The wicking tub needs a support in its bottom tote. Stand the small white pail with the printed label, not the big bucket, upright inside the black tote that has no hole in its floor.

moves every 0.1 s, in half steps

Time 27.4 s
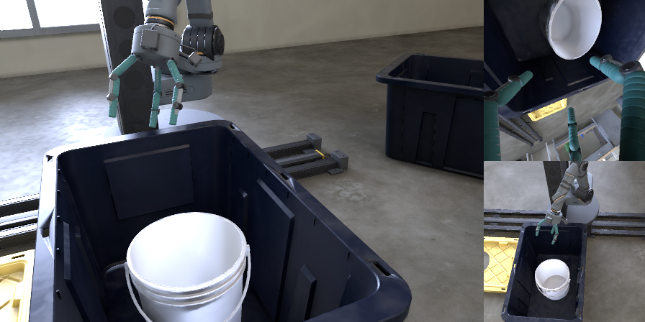C527 R450577447485586451588488454128e471483532

hold
hold
hold
hold
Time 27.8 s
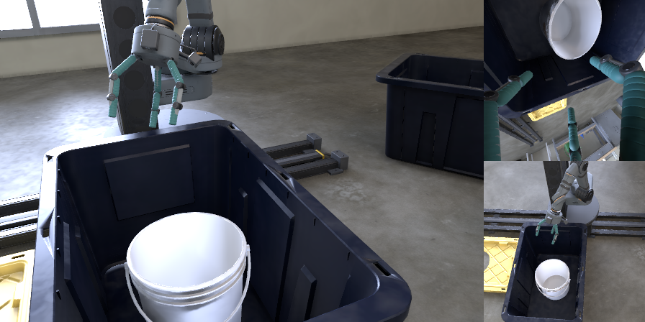C527 R450577447485586451588488454128e471483532

done
